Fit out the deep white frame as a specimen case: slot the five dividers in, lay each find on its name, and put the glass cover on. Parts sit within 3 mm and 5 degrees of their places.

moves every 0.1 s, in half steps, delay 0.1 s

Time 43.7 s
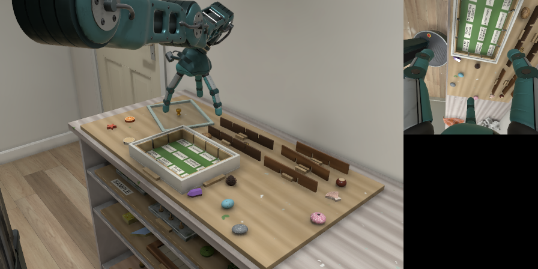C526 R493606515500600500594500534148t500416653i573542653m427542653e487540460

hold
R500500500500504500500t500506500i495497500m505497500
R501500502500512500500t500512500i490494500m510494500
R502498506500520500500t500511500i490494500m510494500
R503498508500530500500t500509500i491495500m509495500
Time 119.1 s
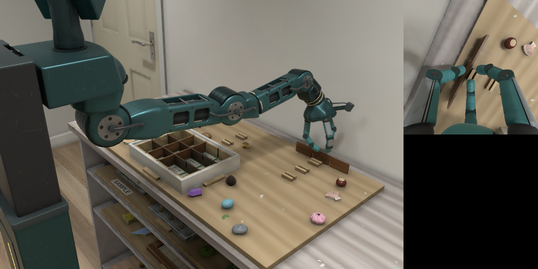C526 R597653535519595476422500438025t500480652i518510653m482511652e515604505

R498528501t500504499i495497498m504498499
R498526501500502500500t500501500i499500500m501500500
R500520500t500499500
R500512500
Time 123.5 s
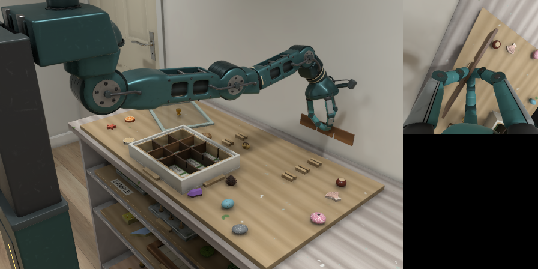C526 R596634535519595476421500438001t500487652i506504650m495503651e515585505

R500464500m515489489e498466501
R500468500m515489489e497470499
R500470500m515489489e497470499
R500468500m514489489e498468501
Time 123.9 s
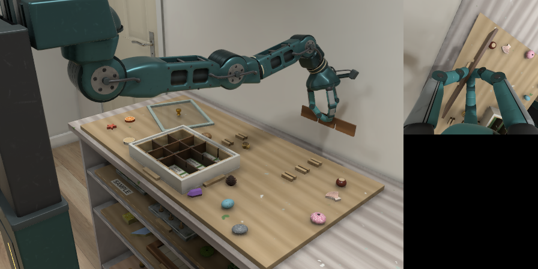C526 R596626535519595476421500438001t500487652i506504650m495503651e515578505

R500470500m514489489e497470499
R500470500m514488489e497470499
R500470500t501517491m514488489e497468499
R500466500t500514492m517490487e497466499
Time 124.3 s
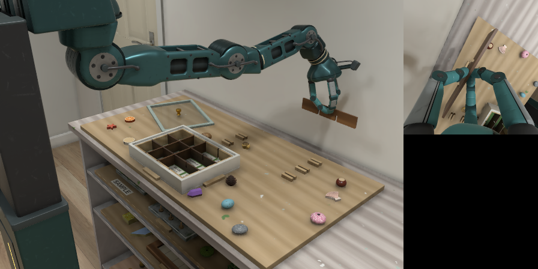C526 R596619535519595476421500438000t500489651i506503650m495503651e515571505

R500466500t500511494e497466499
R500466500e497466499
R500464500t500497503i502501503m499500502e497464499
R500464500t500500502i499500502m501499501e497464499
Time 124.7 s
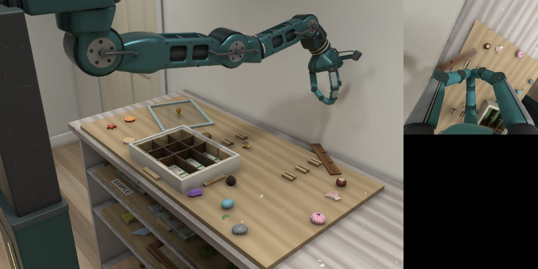C526 R596612535519595476421500438000t500492650i506503650m495503651e515563505

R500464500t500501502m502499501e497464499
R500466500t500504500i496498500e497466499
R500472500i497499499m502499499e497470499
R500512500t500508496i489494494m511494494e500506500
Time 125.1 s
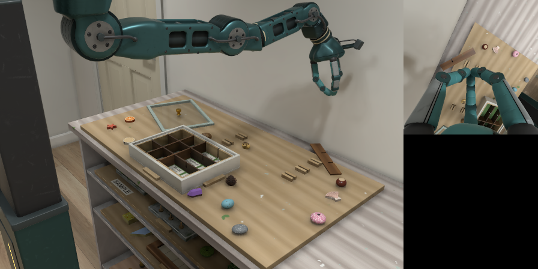C526 R596604535519595476421500438000t500491653i507504653m493504654e515555505

R500524500t500514492i482489488m519489487e500526500
Rt500517490i478487484m523487483e499518498
hold
hold
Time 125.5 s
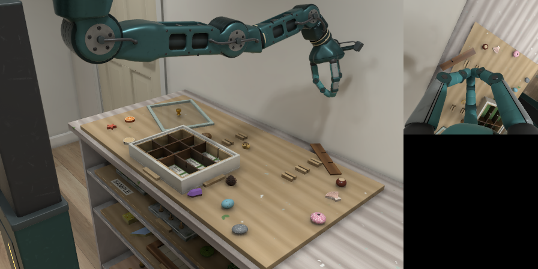C526 R596606535519595476421500438000t500493652i506503653m494503653e515557505

R503500505508500497500t500509494i487492490m514492490
R510498515514498493500t500502498i495497496m506497496
R517500525522496490500i496498497m505497497
R521500531530496487500t500502499m505497497
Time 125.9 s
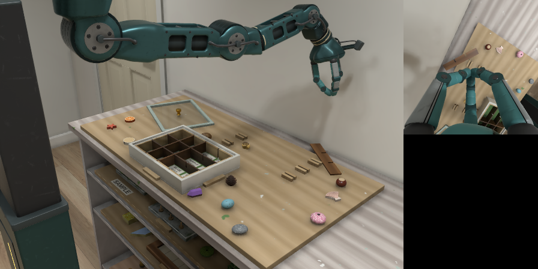C526 R597606537522596481422505438000t500492652i506504652m494503653e514560504

R524498535533498485500m505497497
R524498535535496484500i496498497
R524498535535496484500
R524500535533496485500t500503498m505497497
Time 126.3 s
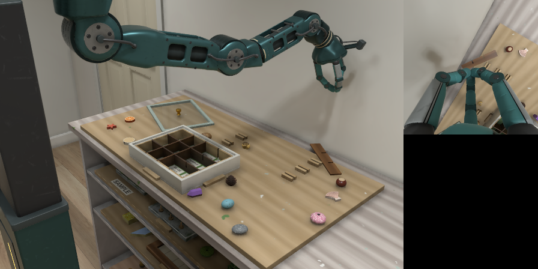C526 R603605545532594505425529440000t500491652i507504652m494504653e514569501

R522500533532496486500
R520502530528496488500
R516502520520498491500
R511500512513500494500
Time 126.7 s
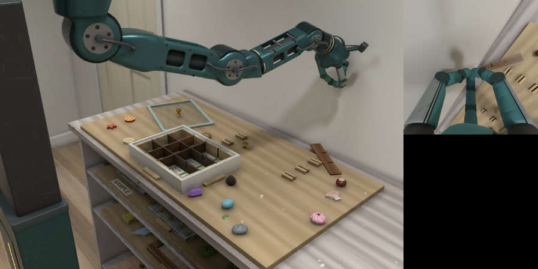C526 R608605553541587527431549447000t500491652i507504652m494504653e513574499

R503498505507500496500
hold
hold
hold
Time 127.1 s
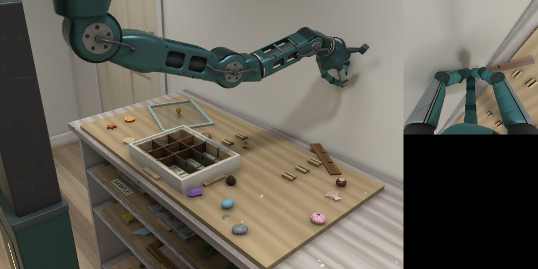C526 R609605555544584532433555450000t500491652i507504652m494504653e513575498

Rm504498497
Ri496498498
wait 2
R500502500
R500510500e500506500
R500520500t500502500i499500500m500500501e500518500
R500532500e500530500
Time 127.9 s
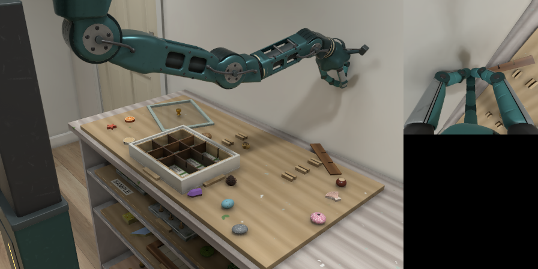C526 R609607555544584532433555450000t500492652i507504652m493504652e513575498

R500540500t500502500m501500500e500536500
R500544500t500500499i499500499m502499498e500536500
R500538500t500502498i497498497m504498496e500534500
R498534501e500534500
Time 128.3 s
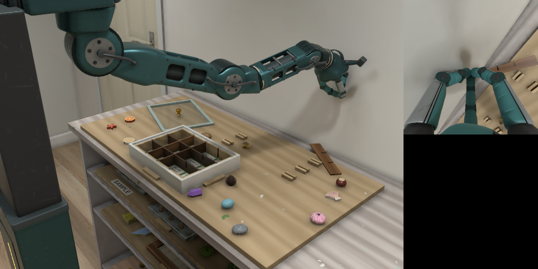C526 R609616555544584532433555450001t500491652i508504652m493504653e513583498

R498532501t500503499m504498498e501532502
R500530500e503532501
R500534500e503534501
R500536500i497498499e502534499
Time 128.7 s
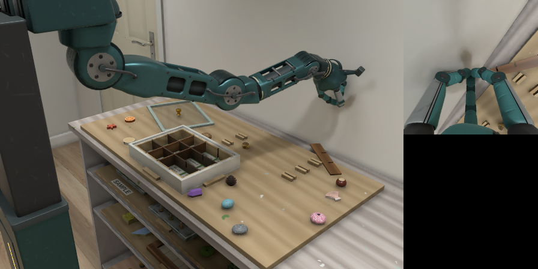C526 R609623555544584532433555450000t500492652i507504651m493504652e513590498

R500532500e500532500
R500532500e502534499
R500534500e502536499
R500536500e500536500
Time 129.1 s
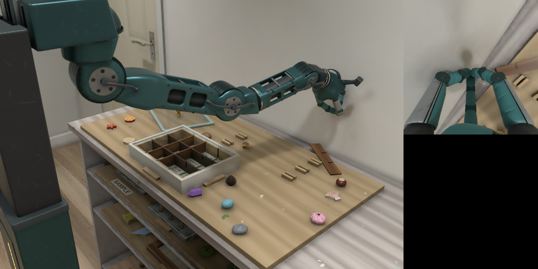C526 R609630555544584532433555450000t500492652i507504652m493504652e513597498

R500534500e500536500
R500534500t500503499e500536500
R500538500e500536500
R500538500m504497498e500536500
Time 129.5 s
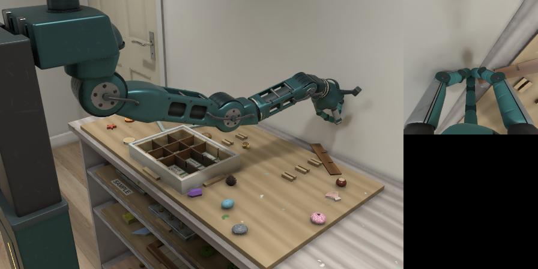C526 R609638555544584532433555450000t500492652i507504652m493504652e513605498

R500534500i496498499e500536500
R500534500i496498498e500536500
R500534500e500536500
R500536500e500536500
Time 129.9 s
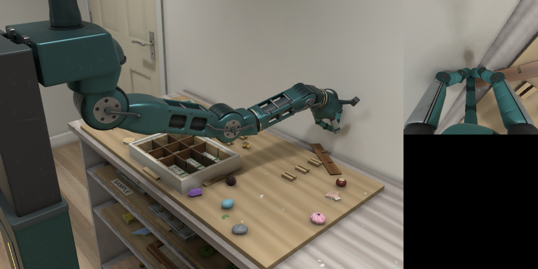C526 R609646555544584532433555450000t500492652i507504652m493504652e513613498

R500536500e500536500
R500536500e500536500
R500536500e500536500
R498530501i496498498e500536500
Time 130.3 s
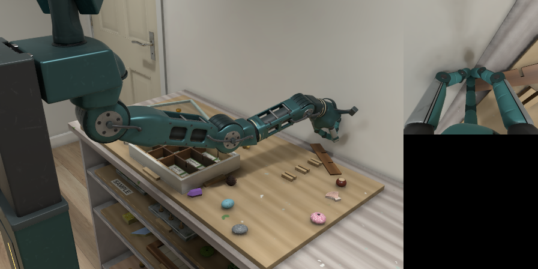C526 R609654555544584532433555450000t500492652i507504652m493504652e513621498

R498520501e503530501
R500508500e503516501
hold
hold
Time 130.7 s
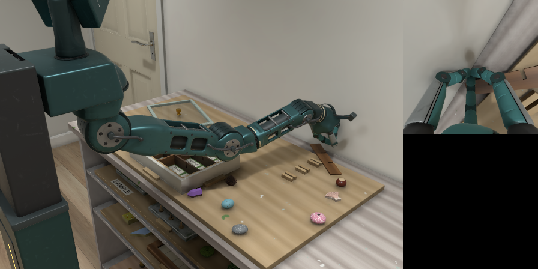C526 R609658555544584532433555450000t500492652i507504652m493504652e513628498

hold
hold
R496516501
R491530501i495497498
R492534503499498503500
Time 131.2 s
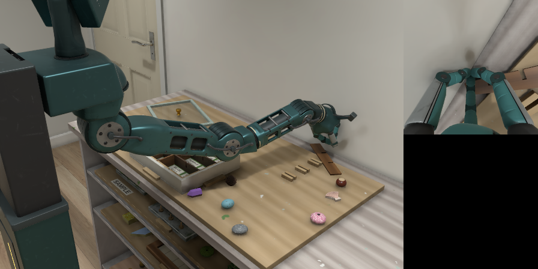C526 R609659555544584532433555450000t500492652i507504652m493504652e513628498

R494528502
R487516502496498505500
R476506504494496509500
R474500508491494511500
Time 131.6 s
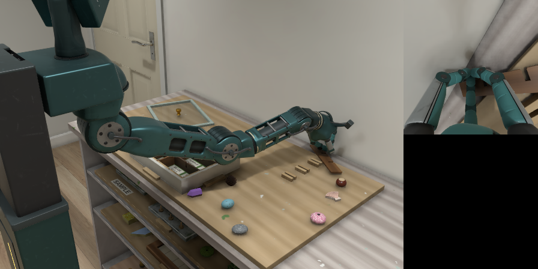C526 R607665555542585532432552449000t500492652i507504652m493504653e512631498

R474500508489494512500
R473498506489494512500
R472496505490492514500
R472496502490492514500
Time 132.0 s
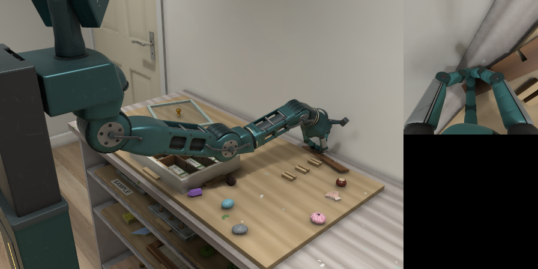C526 R601665557533591527430542442000t500492652i507504652m493504653e512629500

R472498502489492512500
R471498500489492512500
R472498497489492512500
R472500497489492512500
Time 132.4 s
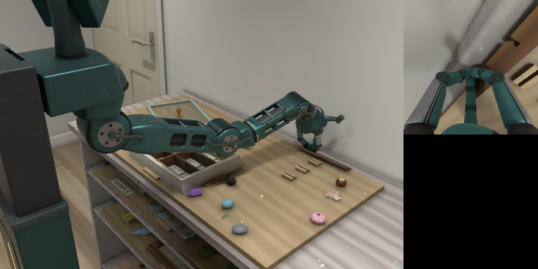C526 R594664557522595521431531435000t500492652i507504652m493504652e512626502

R474500498488492511500
R479502497490492510500i496498498
R484502498493494507500
R491502501496496505500
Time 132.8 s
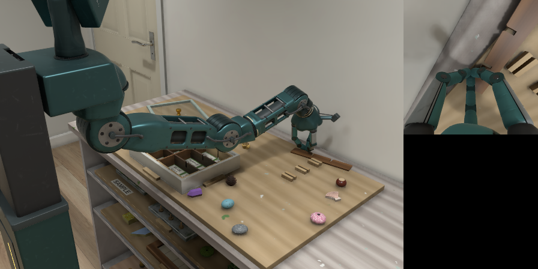C526 R588664556514598514433520429000t500492652i507504652m493504652e512623503

R497502499
R500502500
hold
hold
R500498500500496500500
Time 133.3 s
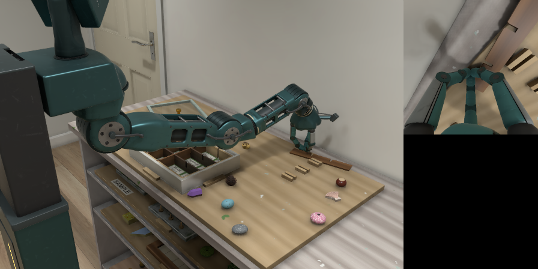C526 R587664556511599513434517427000t500492652i507504652m493504652e513622503

R500494500500490500500
R495490489500488500500
R487488477500488500500
R483496475500492500500
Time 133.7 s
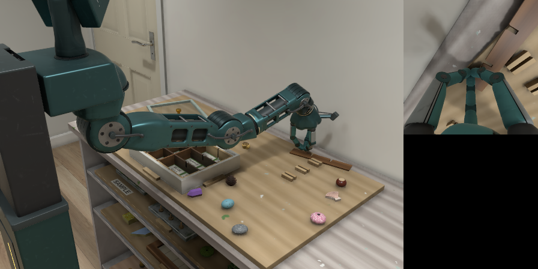C526 R587663555510599513438517423000t500492652i507504652m493504653e513622502

R485502478
R491508487
R498510497
hold
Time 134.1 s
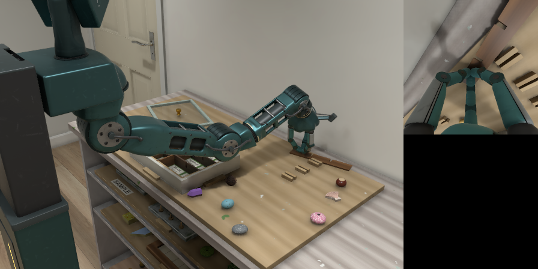C526 R584663551510598514441517421000t500492652i507504652m493504652e512629500

hold
R492508506
R483508511
R480508516
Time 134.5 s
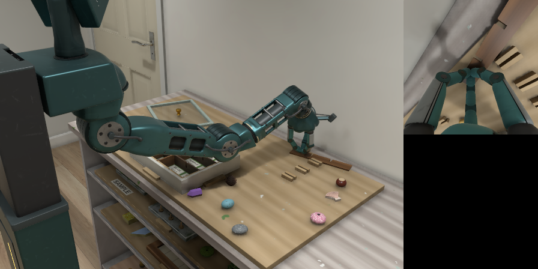C526 R583663551511598514441517421000t500492652i507504652m494504652e511630500

R478508517
R478508517i497498498
R478508517
R478508517m503498498
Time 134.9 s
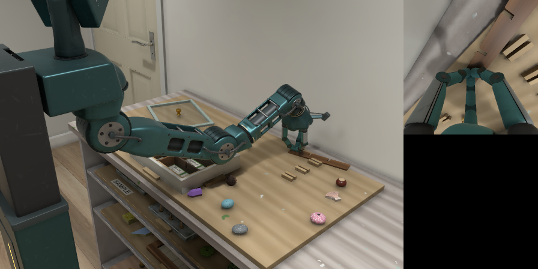C526 R579663554511598514441517421000t500492652i507504652m494504652e509633501

R476508518
R478508517
R478508517
R478508517
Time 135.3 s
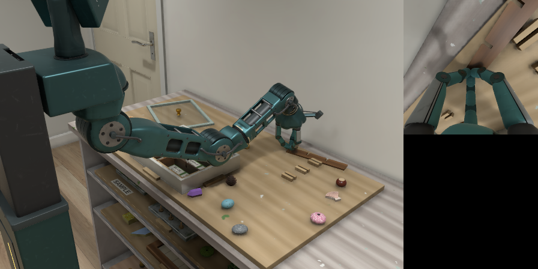C526 R574663558511598514441517421000t500492652i507504652m493504652e507635503

R476506518
R480502516
R485500513
R492500506
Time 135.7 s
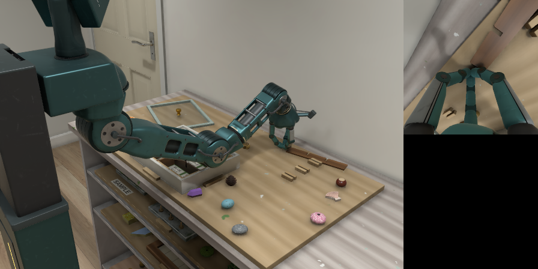C526 R569664561510599514441517421000t500492652i507504652m493504652e504637505

R497500502
hold
hold
R502486499
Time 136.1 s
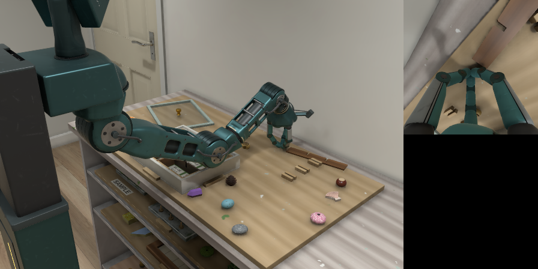C526 R568664562510599514441517421000t500492652i507504652m493504652e503638506

R506476494t500495500i504502500m496502500
R511480488497500502500t500481501i517510501m482510501
R518490483493500504500t500477500i525514500m474515500
R521496481493502504500t500475500i523513500m476514500
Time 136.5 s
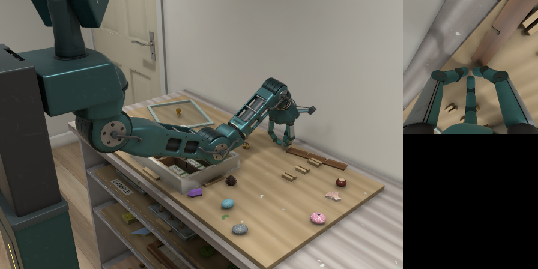C526 R570661561509599512441515421020t500481653i515509652m485509653e505635506

R520498479493502504500
R518498480493500504500t500492500m494504500
R518496480493500504500
R520496479495502503500
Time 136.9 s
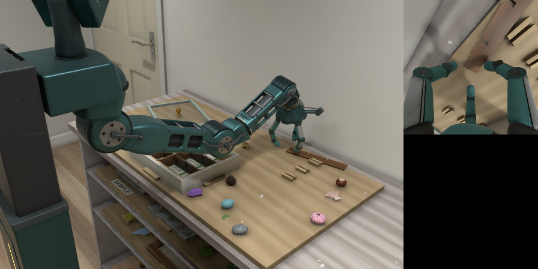C526 R574660556505600507440509421061t500461653i533519652m466520652e508629505

R521498481496502505500
R521498481494502506500
R520498479493502504500
R517498482494500502500m501500500
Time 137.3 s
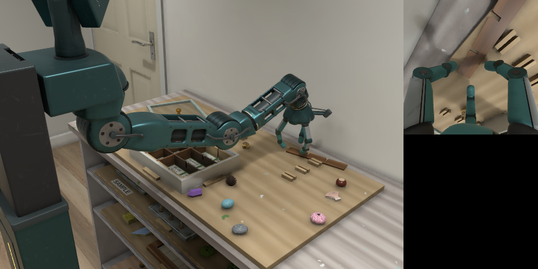C526 R579660551501600503438503421062t500461653i534520652m466520652e512622504

R513498487497500502500
R507498493498500501500
R503500498
hold
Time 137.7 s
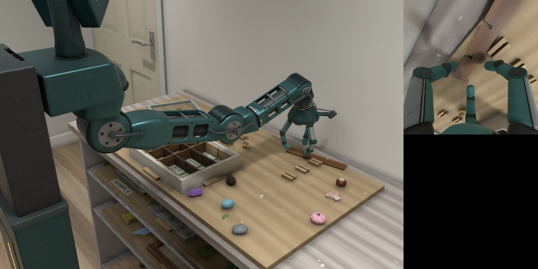C526 R581659549500600500438500421062t500461653i534520652m466520652e514617503

hold
hold
R502508499
R503516501
R503520501
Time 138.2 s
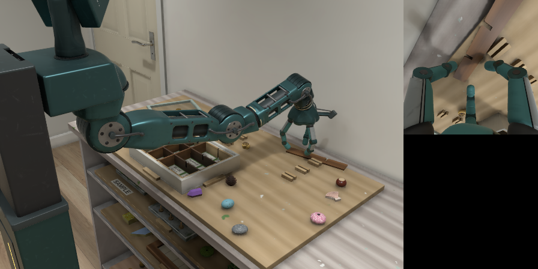C526 R581660549500600500438500421062t500461653i534520652m466520652e514617503

R500518500
R500514500
R500510500
R500506500
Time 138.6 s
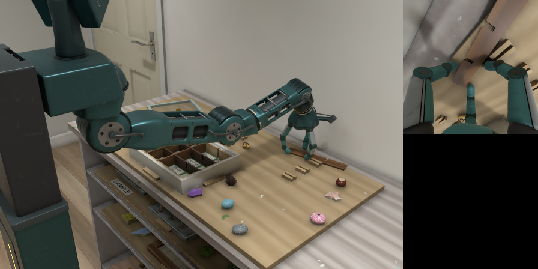C526 R581664549500600500438500421062t500461653i534520652m466520652e514618503

hold
hold
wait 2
Rt500505500i496498500m504498500
hold
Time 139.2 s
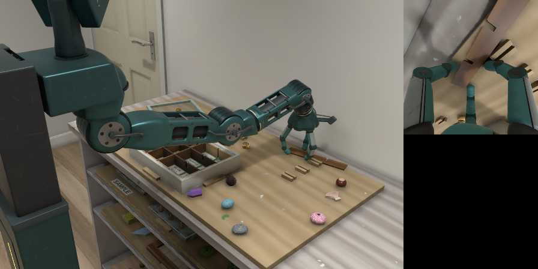C526 R581664549500600500438500421061t500461653i534520652m466519652e514618503

Rt500505500m504498500
Rt500505500i496498500m504498500
Rt500505500i496498500m504498500
Rt500505500m504498500
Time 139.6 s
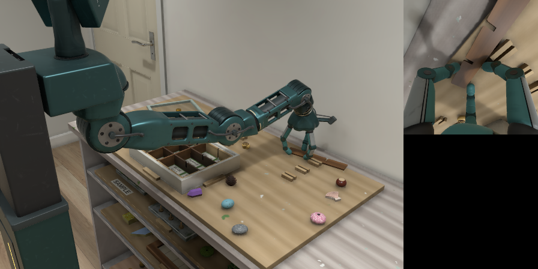C526 R581664549500600500438500421050t500468653i529517652m471517652e514618503

Rt500501500i496498500m504498500
Rm504497500
Ri496498500m505497500
Ri496498500
Ri496498500m505497499
Ri496498500m505497499
Ri496498500m505497499
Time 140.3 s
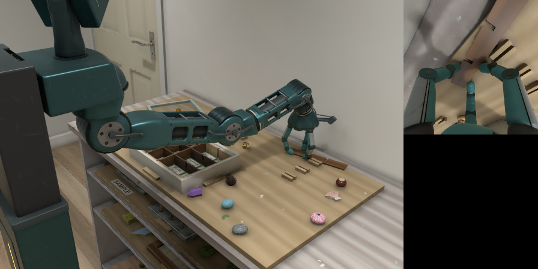C526 R581664549500600500438500421041t500468653i524514652m476514653e514618503

Ri495497500m505497500
Rt500501499m500500499
Ri495497500m499500500
Ri494497500
Rt500503499i496498498m503498499
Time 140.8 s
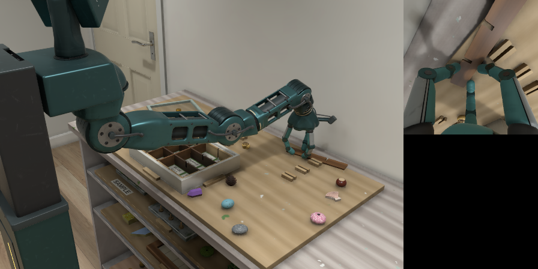C526 R581664549500600500438500421037t500468652i520512653m478512652e514618503

Rt500506498i493496496m508495497
Rt500510497i490494494m512493495
Ri490494495
hold
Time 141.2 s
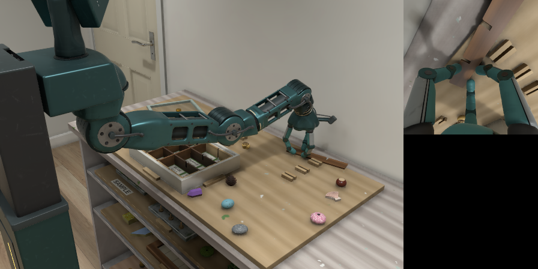C526 R581664549500600500438500421029t500470652i516509651m483510651e514618503

hold
hold
hold
hold
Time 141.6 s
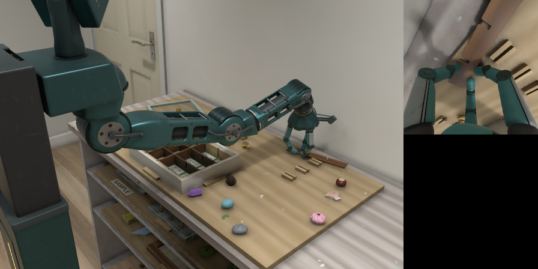C526 R581664549500600501438501421025t500469652i514508650m486508650e514618503

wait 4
R500502500t500508498i497498498m502499499
R500498500t500502499i506504500m493504501
Rt500494500i517510502m483510503
R500496500t500491500i520512502m480511503
Rt500489501i516509502m485509502
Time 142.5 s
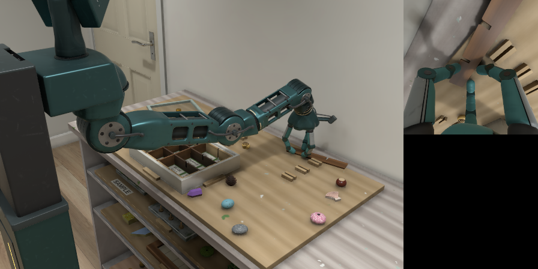C526 R581664549500600500438500421041t500467652i523513651m477513651e514618503

Rt500495500
Rt500499500
hold
hold
R502500503
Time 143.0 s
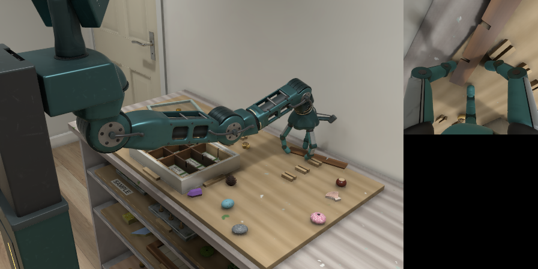C526 R581663549500600500438500421063t500460652i534520653m466520653e514618503

R503500508
R502504506500498500500
R502508503
R503508501
